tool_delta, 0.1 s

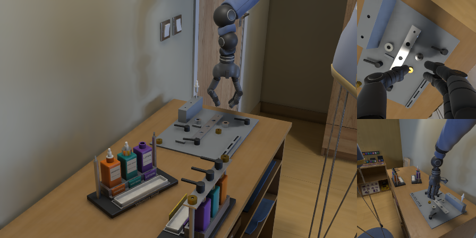R 200 711 1660, 0 100 0, 100 0 0, 35, tips 0 -29 177, 15 28 178, -15 28 178. Base. Camera 841, 0 43 90, 100 -1 0

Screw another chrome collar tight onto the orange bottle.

R510508548500500493501t500499500i500500500m500501500 B500500500
